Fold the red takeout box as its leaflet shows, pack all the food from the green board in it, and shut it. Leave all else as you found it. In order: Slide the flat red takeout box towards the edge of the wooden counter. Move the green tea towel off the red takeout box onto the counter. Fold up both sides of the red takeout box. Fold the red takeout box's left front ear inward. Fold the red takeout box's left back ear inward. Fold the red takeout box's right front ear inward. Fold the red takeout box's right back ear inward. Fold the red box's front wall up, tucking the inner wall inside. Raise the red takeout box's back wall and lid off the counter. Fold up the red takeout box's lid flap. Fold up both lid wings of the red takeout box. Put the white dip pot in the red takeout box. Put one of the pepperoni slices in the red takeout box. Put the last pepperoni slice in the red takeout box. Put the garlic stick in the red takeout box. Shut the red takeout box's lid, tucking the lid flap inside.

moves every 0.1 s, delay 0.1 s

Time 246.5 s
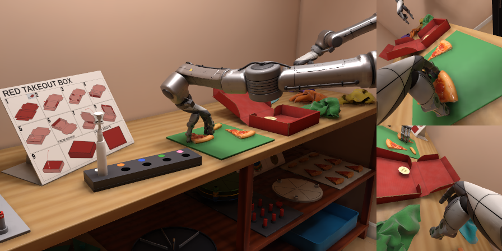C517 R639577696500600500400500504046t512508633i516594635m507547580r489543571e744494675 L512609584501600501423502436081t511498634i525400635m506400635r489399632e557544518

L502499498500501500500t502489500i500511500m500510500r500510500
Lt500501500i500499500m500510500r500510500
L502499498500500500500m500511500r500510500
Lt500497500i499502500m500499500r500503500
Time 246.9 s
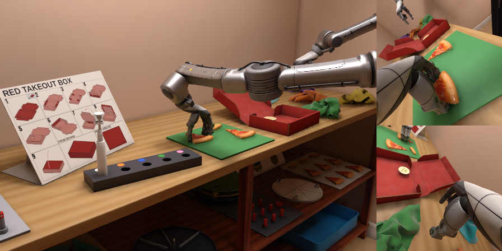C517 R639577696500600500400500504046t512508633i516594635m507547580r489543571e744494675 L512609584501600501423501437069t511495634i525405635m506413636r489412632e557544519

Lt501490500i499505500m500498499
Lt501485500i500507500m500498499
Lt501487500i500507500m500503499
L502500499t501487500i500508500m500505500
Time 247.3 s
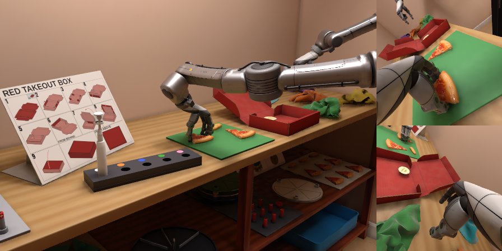C517 R639577696500600500400500504046t512508633i516594635m507547580r489543571e744494675 L512609584501600501423501436066t512492634i525406635m506412635r489414632e557544519

Lt500488500i499509500r500501500
Lt500488500
L503501498t500487500r500502500
Lt500487499
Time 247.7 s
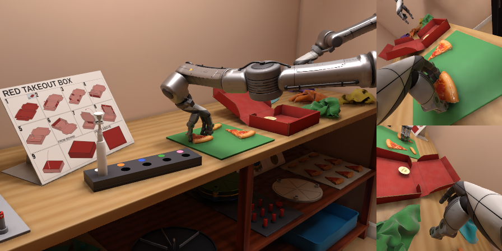C517 R639577696500600500400500504046t512508633i516594635m507547580r489543571e744494675 L512609584501600501423501436064t512491634i525408636m506414635r489415632e557544518

L502501498t500487499
Lt500487499
Lt500487499m500503499r500501500
Lt500487499i500507499m500504499
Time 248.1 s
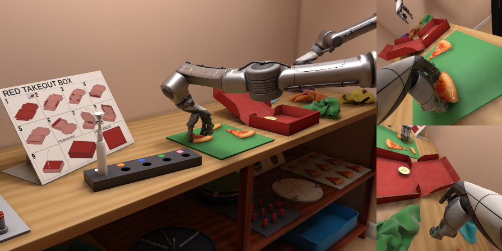C517 R639577696500600500400500504046t512508633i516594635m507547580r489543571e744494675 L512609584501600501423501436062t512490634i525409636m506415635r489416632e557544519

Lt500486499i500508499
Lt500486499r500501500
Lt500486499i499507500
L503489499t500486499m500503500r500502500
L503468499t500486499e496482496
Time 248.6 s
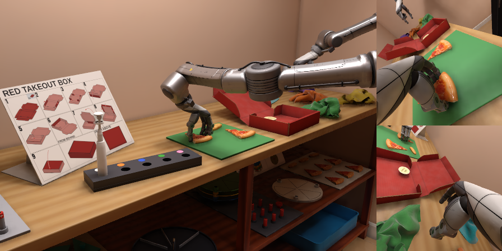C517 R639577696500600500400500504046t512508633i516594635m507547580r489543571e744494675 L512609584501600500423501436060t512489634i525410635m506415635r489417632e557543518

L505454499t500487499i499508500m500504500
L512454502501499500500t500488499
L523466507500497500500t499488499
L535480514500496499500t499488499m500504499
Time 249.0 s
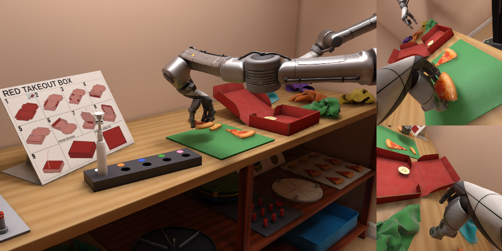C517 R639577696500600500400500504046t512508633i516594635m507547580r489543571e744493675 L515592585500600501424501435059t512488634i525410635m506416636r489419632e554535508

L545491518500495499500t499488499e498498479
L548494520501494499500t499488499e498497484
L549494520501495499500t499488499
L549494520501495499500t499488499
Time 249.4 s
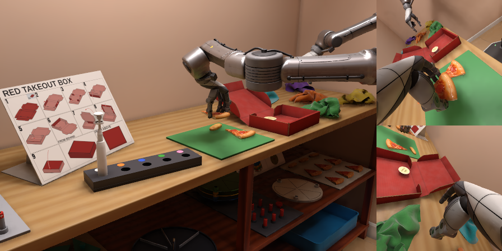C517 R639577696500600500400500504046t512508633i516594635m507547580r489543571e744493675 L534587594501600500429501430058t512488634i525411636m506416635r489419632e553533500

L549494520501494499500t499487499i500508499m500505499r500501500
L549495520501494500500t499487499e500498502
L548497520501495500500t498488499e500495506
L548499521501495499500t498487499
